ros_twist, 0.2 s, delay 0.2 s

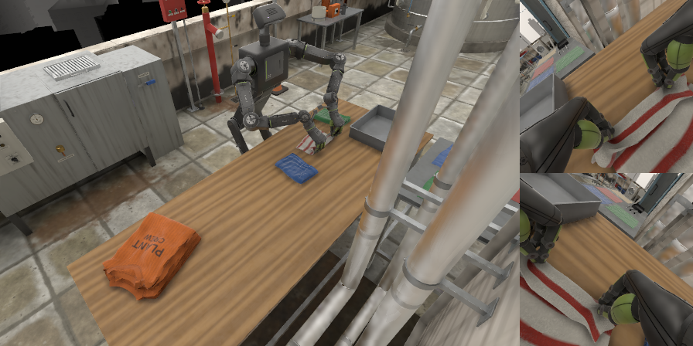R 544 -84 44, -7 10 -99, 99 15 -5, 0, tips 16 38 126, 21 54 126, 3 51 126, -13 47 122, -27 48 110. L 533 74 47, -7 -12 -99, -99 15 5, 0, tips 14 -43 125, 21 -48 125, 2 -55 127, -13 -47 122, -28 -49 110. Base. Camera 1288 -1254 1113, -54 49 -68, 70 71 -4

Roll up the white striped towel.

right_twist: {linear: {x: -0.038, y: -0.001, z: 0.024}, angular: {x: 0.00, y: -0.50, z: 0.04}}
right_gripper: {position: 0.000}
right_thumb: {thumb_x: 0.000, thumb_y: 0.000, thumb_z: 0.000}
right_index: {index_x: 0.000, index_y: 0.000, index_z: 0.000}
right_middle: {middle_x: 0.000, middle_y: 0.000, middle_z: 0.000}
right_ring: {ring_x: 0.000, ring_y: 0.000, ring_z: 0.000}
right_little: {little_x: 0.000, little_y: 0.000, little_z: 0.000}
left_twist: {linear: {x: -0.039, y: 0.001, z: 0.028}, angular: {x: 0.00, y: -0.48, z: 0.00}}
left_gripper: {position: 0.000}
left_thumb: {thumb_x: 0.000, thumb_y: 0.000, thumb_z: 0.000}
left_index: {index_x: 0.000, index_y: 0.000, index_z: 0.000}
left_middle: {middle_x: 0.000, middle_y: 0.000, middle_z: 0.000}
left_ring: {ring_x: 0.000, ring_y: 0.000, ring_z: 0.000}
left_little: {little_x: 0.000, little_y: 0.000, little_z: 0.000}
cmd_vel: {linear: {x: 0.000, y: 0.000}, angular: {z: 0.00}}
